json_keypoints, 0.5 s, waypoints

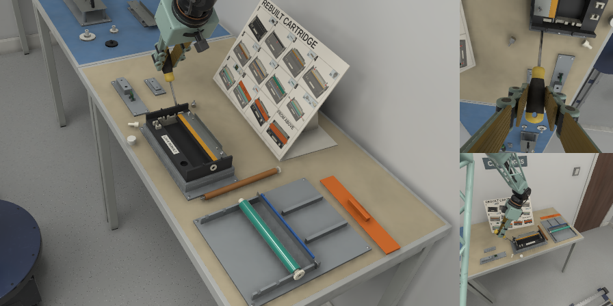R 656 -208 159, 0 55 -84, -100 0 0, 32. Base. Camera 197 -1220 818, 43 62 -66, 86 -50 8
{"arm": {"points": [655.9, -273.9, 259.6, 681.6, -208.2, 159.1, 630.1, -208.2, 159.2]}, "base": [0.0, 0.0, 0.000]}

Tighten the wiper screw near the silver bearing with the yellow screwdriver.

{"arm": {"points": [656.6, -277.2, 302.8, 679.9, -277.6, 182.7, 632.1, -277.7, 182.9]}, "base": [-0.1, 0.1, 0.000]}
